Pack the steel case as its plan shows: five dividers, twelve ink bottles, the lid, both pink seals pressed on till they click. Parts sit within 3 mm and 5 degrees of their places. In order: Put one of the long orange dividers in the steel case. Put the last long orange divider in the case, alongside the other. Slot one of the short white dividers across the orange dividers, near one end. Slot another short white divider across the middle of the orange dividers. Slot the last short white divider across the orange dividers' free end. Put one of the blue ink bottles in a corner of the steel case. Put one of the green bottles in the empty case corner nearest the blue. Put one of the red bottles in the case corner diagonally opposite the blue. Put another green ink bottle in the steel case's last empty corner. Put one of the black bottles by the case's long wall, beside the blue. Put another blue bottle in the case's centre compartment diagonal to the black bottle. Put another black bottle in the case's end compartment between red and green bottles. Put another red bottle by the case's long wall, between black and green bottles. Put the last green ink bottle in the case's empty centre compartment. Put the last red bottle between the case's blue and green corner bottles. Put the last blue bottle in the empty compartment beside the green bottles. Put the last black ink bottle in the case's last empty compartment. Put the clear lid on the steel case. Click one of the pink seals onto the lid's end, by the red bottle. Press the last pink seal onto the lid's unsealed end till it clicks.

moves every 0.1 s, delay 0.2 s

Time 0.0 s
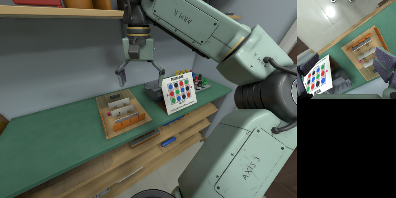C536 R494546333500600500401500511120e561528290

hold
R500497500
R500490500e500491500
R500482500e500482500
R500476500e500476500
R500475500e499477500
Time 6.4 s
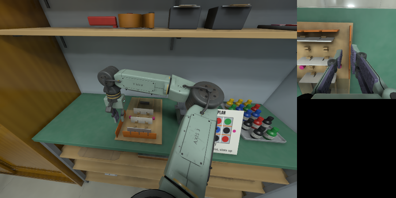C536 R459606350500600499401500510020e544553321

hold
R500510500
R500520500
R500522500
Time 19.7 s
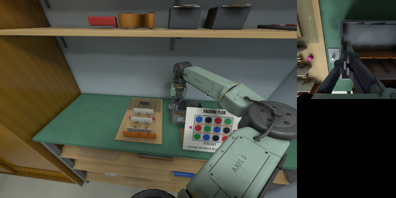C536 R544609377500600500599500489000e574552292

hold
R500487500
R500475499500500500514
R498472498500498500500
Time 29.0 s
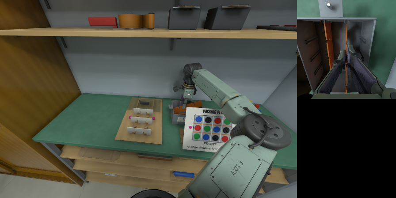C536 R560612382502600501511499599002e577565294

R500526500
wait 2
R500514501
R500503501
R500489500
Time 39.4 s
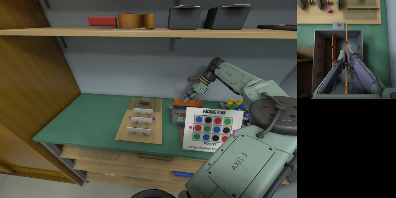C536 R560600381455589505512500599002e574546288

R500522500
R500521500
R500522499
R500522500
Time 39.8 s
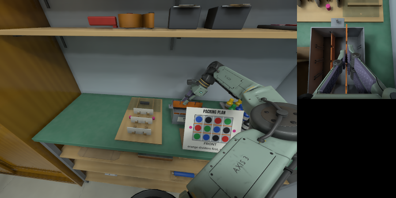C536 R560605381455589505512500599002e576550288

R500520500
R500517500
R500513500
R500510500
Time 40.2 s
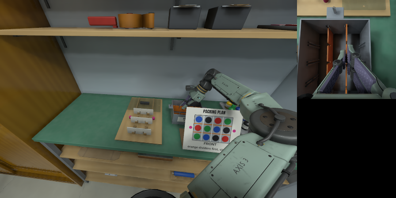C536 R560614381455589505512500599002e578555288

R500505500
hold
hold
R500500500500500500510
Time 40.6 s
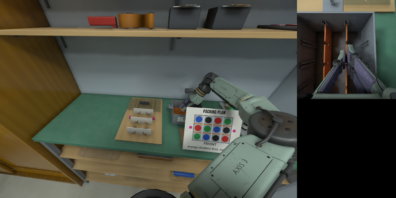C536 R560618381455589505512500599002e578557288

hold
hold
hold
hold
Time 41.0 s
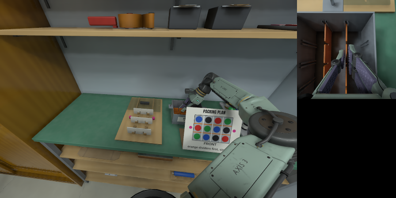C536 R560619381455589505512500599016e579557288

hold
R500487500
R499474500500500500504
R494465498
R486465495499500499500
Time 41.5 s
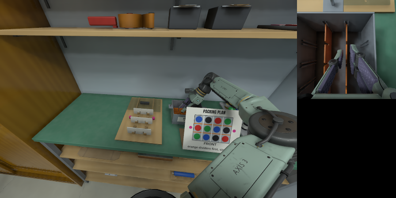C536 R560617381455589505512500599016e578556288

R474469491e501491492
R463474488500499498500e507503490
R457483486500499498500e507503490
R452488485499500498500e504501493
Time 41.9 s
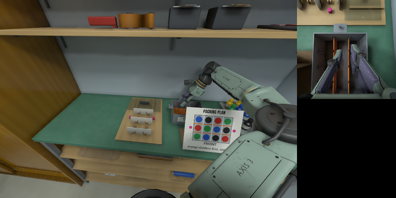C536 R554602379456590505512500599020e577550286

R451494484499500498500e502501496
R449498484500500498500e500499499
R450501484500500498500e500503503
R449502484500500498500e498502506
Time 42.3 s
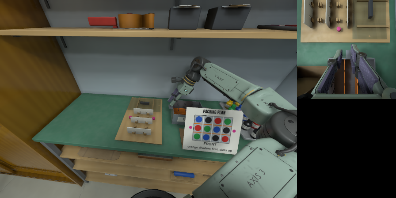C536 R535597373459591505511500599020e579551282

R449504484499500498500e495499509
R450505484499500498500e495504513
R452508484500500498500e494505515
R456512485500500498500
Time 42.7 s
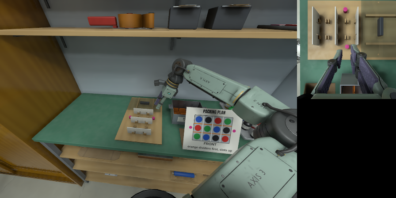C536 R513598366463593504512500599020e578550284

R469514490
R482515494
R494510498500500500500
R498504499
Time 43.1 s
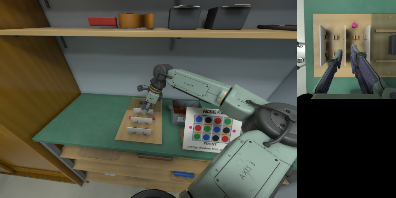C536 R495602360466594504512500599020e575551290

hold
hold
R497510501
R494520502
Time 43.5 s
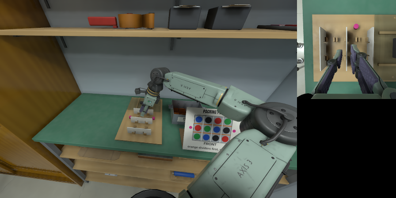C536 R493605360466594504512500599020e575551290

R494520501
R495514501
R496511500
R497509500
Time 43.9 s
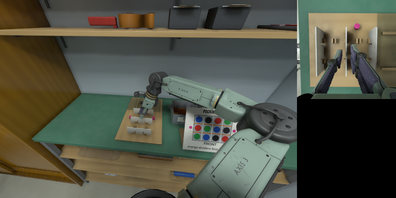C536 R492611360466594504511500599020e575554292

R498505500
hold
hold
R500500500500500500480
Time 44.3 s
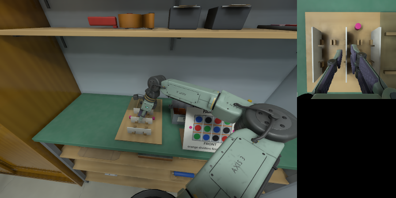C536 R490615360466594504512500599020e575555293

hold
hold
hold
hold
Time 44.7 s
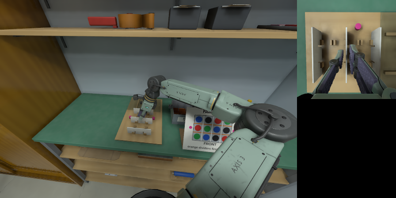C536 R490615360466594504512500599007e575555293

hold
hold
hold
hold
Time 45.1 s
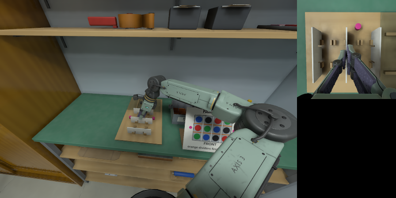C536 R490615360466594504512500599003e575555293

hold
R500486500
R501471500
R503455501500502500500
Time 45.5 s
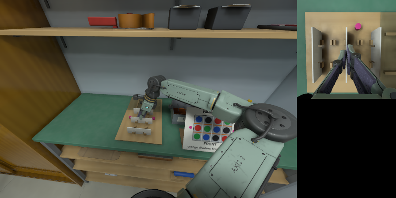C536 R490615360466594504512500599002e575555293

R506450502499505500500e498491497
R512455504499509500500e501494495
R517468505500512500500e504500493
R522480506500516500500e508504490
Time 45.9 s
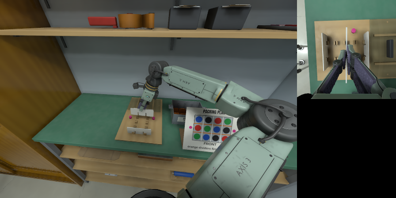C536 R492596361466594506516500599002e574550292

R525490506500518500500e509503487
R527497507500519500500
R526500507500519500500
R526500507500520500500e506497485
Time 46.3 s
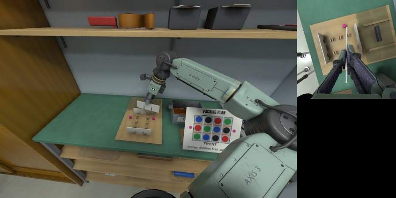C536 R503588364469594515542500591002e577550286

R527500507500520499500e508506489
R528500508500520500500e507506490
R527501507500520500500
R527500507500519499500
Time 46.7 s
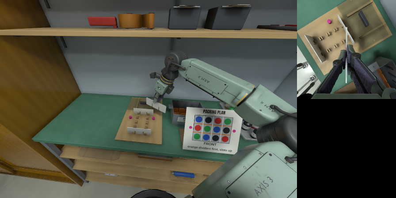C536 R513588366474594522564500577002e580550281

R527500507500519499500
R526500507500519500500e505505493
R527500507500520500500e506509495
R527500507500520500500e503502494
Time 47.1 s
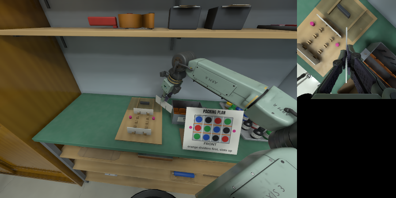C536 R524588369481594528583500556002e581548276

R527500507500520499500e500494492
R527500507500520499500e501497494
R528501507500520500500e503506499
R527502507500520500500e503507499
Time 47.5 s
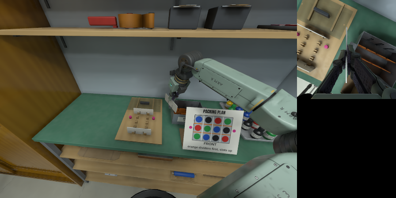C536 R537588372491594533597500526002e582549273

R526503506500519500500
R523503505500516499500
R520503505501514499500
R513505503501510500500
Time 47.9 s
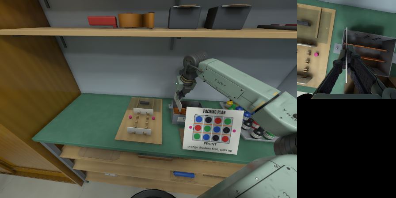C536 R547589375499594534600500502002e583551273

R508506502500506500500
R504503501
R501501501500501500500
R500500500
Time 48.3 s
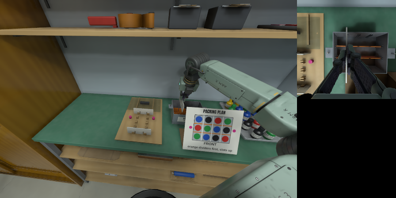C536 R552591376504594534599500489002e583550272

hold
hold
R499504500
R499510500
R500517500
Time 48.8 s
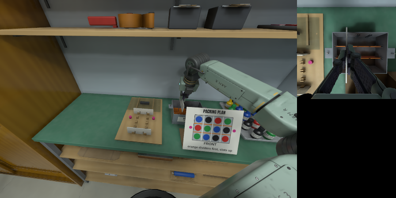C536 R552592376504594534599500488002e583550273

R501521499
R500523500
R500525500
R500525500
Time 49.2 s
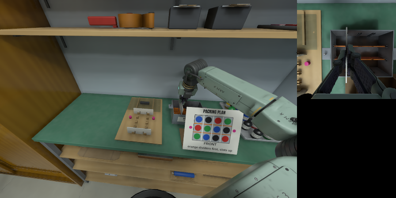C536 R552600376504594534599500488002e584553272

R500524500
R500523499
R500520500
R500515500
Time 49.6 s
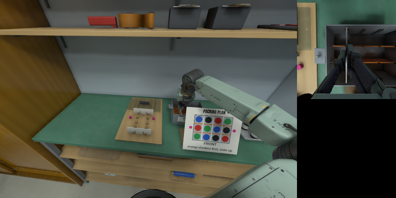C536 R552609376504594534599500488002e585557272

R499511500
hold
R500501500
hold
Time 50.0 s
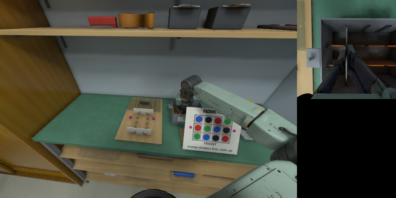C536 R552615376504594534599500488002e586560272

hold
R500501500500500500510
hold
hold
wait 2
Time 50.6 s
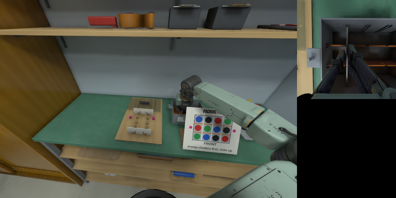C536 R552615376504594534599500489011e586560272

hold
hold
hold
R501486500
R499471500499499500504
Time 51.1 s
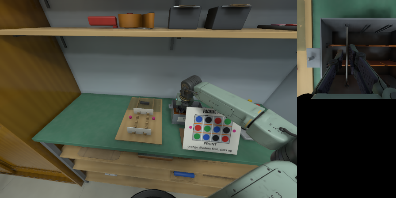C536 R552615376504594534599500489015e586560272

R494460497500496500500
R488461494500492500500
R483468490500487500500
R478478487500483500500
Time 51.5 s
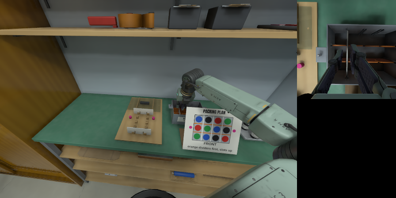C536 R551605375503594534600500491020e585556272

R475489485500481500500
R473495485500480500500
R473499485499480500500
R473501484499480500500
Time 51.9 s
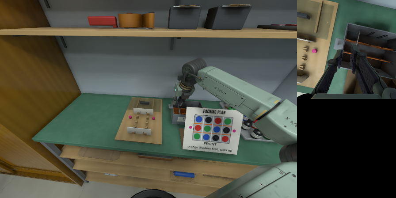C536 R543595370496594534599500514020e585553270

R472501484500480501500
R474501484500480501500
R474501484499480500500
R473501485500480500500
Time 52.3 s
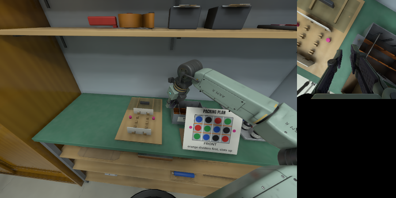C536 R531595364486594531591500542020e586557269

R473502485500480500500
R473502484500480501500
R473502484499480501500
R473503483499480500500
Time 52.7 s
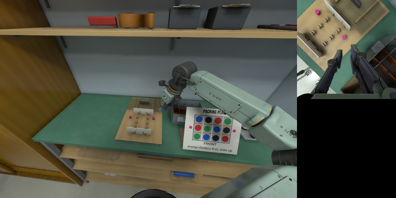C536 R520595357478594526575499566020e587560271

R473504484500480500500
R473504484500480500500
R474505484500480500500
R474507484499481500500
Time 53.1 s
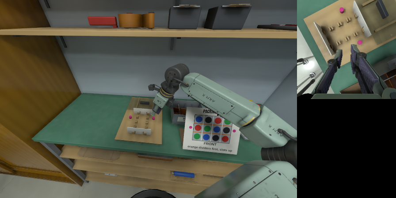C536 R508597350471594518552500585020e586563276

R474509485499481500500
R475512486500481501500
R481514488500486501500
R489515492500491500500
